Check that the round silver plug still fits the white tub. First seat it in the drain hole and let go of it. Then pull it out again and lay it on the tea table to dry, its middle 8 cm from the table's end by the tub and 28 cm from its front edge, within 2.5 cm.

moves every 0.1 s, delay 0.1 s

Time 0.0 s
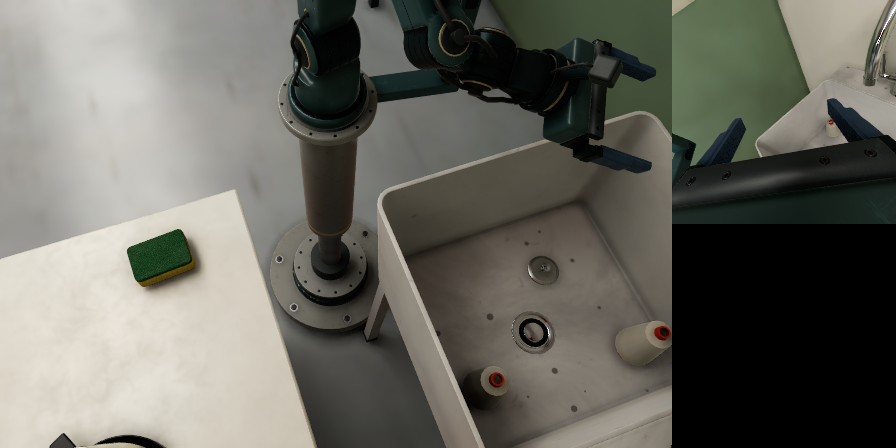C565 R598642353592537492483521404110

hold
R503507499499499501500
R507517497499498504460
R513531495498497507460
R516542495497497508460
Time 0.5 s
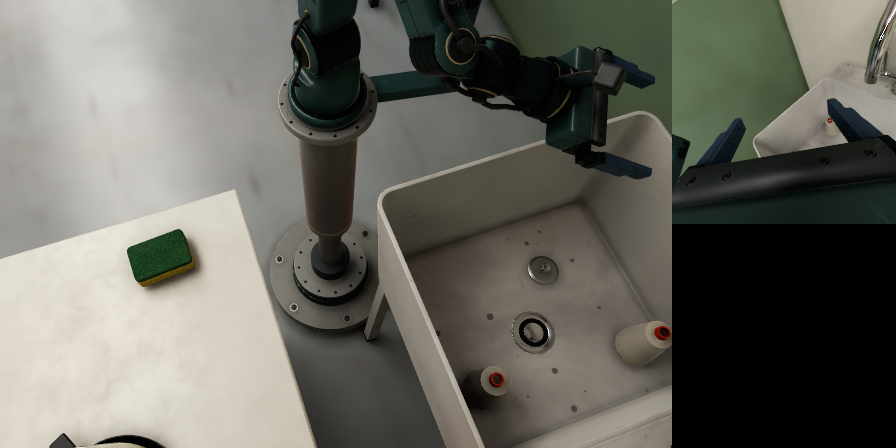C565 R600647352591540493484519403110

R517551496497496509460
R516557497497496509460
R515559499498497509472
R513560501498498508500
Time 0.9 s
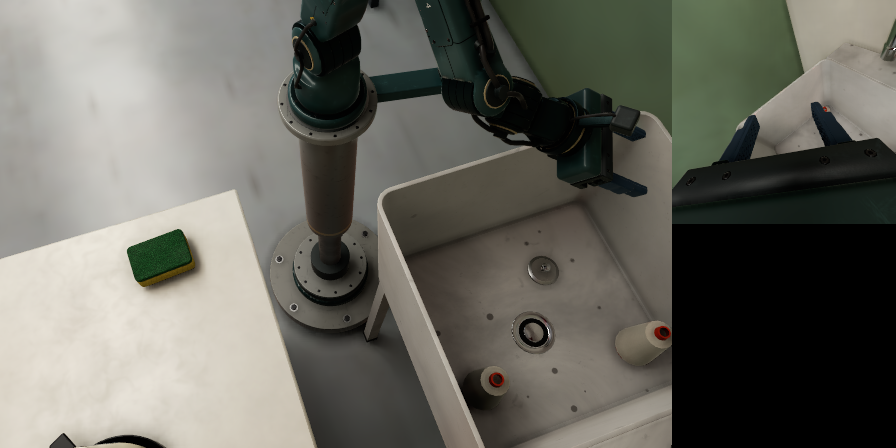C565 R606667350586550495487514402070

R512560502498498507500
R510560503498498506500
R509559504498498506500
R508560505498499506500
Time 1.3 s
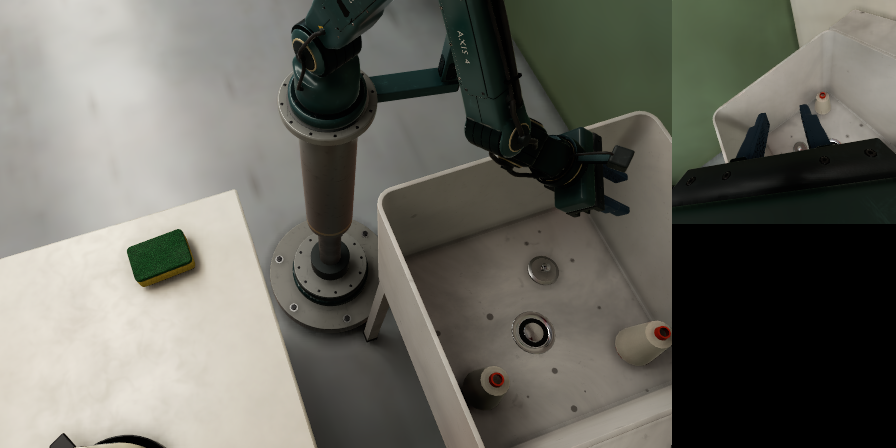C565 R611690351581558497489510401042

R508559506497499505500
R507559506497499505500
R506559506497499505500
R506560507497499504500
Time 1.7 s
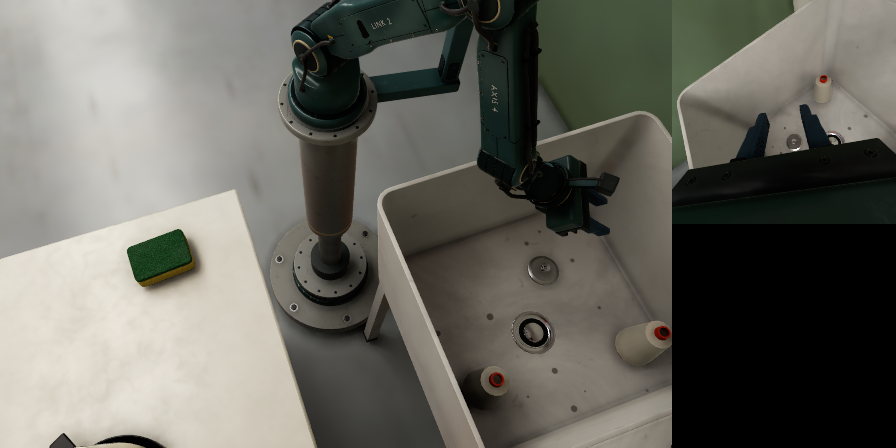C565 R614713353577564496490506401042

R505560507497499504500
R505559508498499504500
R505559508498499504500
R506559507498499504500
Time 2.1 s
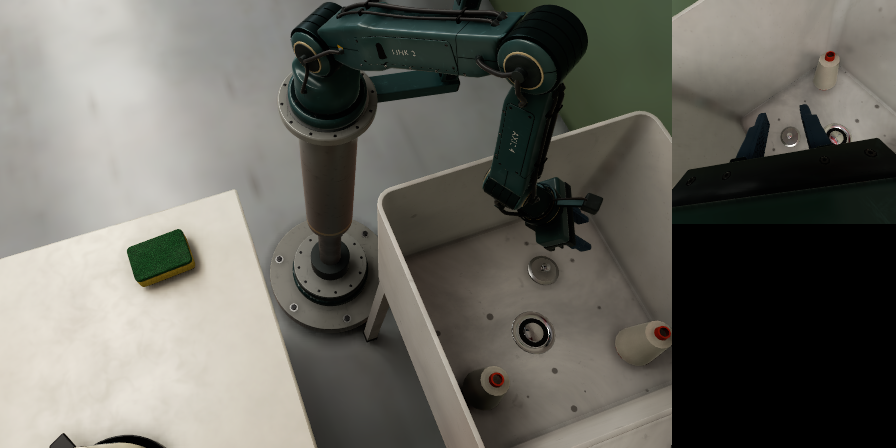C565 R616737356573568495491502400042

R506559507499500504500
R506558507499500503500
R505555507500500502500
R504549506500500502500
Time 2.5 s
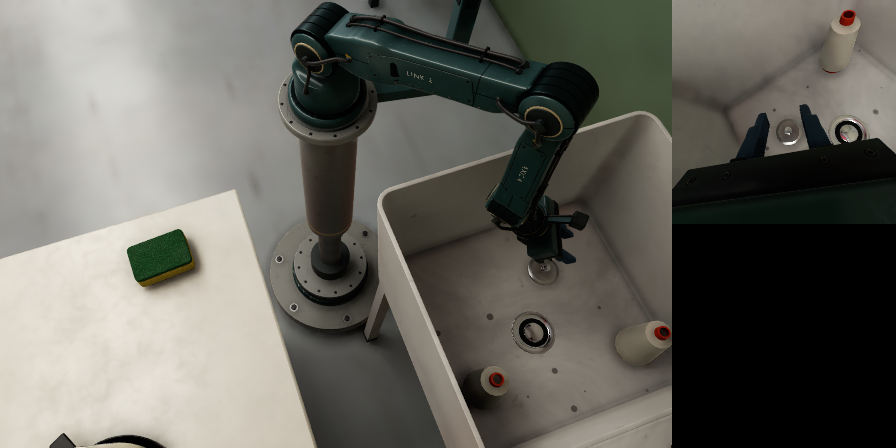C565 R619760359570571494492500400042

R503539505
R502530504
R501518502
R501508501
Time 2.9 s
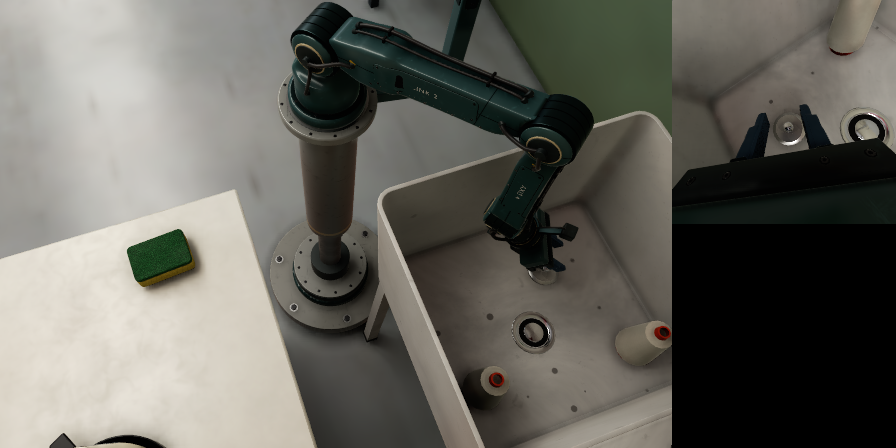C565 R620775361569572494492500400042

hold
R500500500
hold
R500502500
R500511501
R501521502
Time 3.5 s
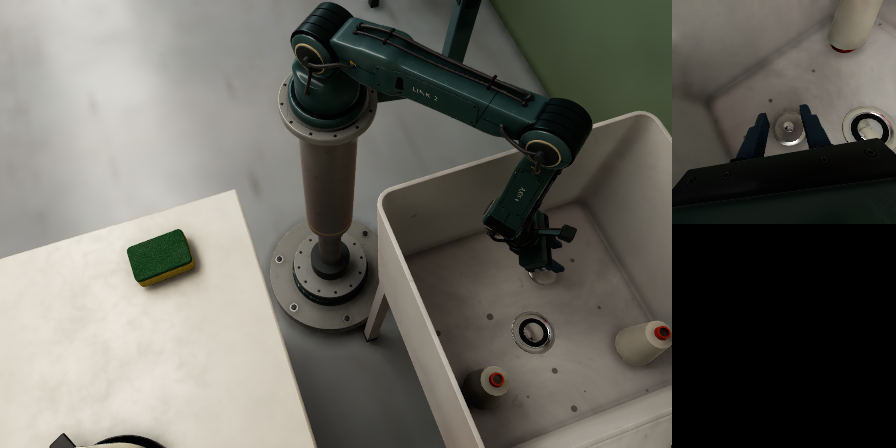C565 R620776361569572494492500400042

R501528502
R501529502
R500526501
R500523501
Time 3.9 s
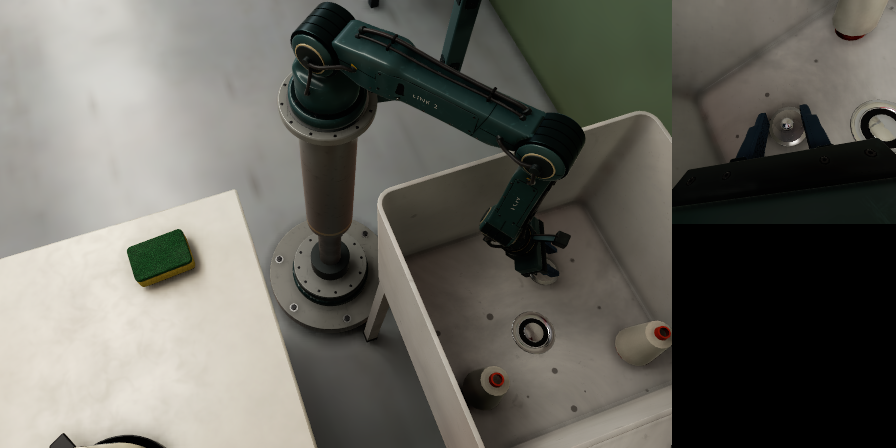C565 R620785361569572494492500400042

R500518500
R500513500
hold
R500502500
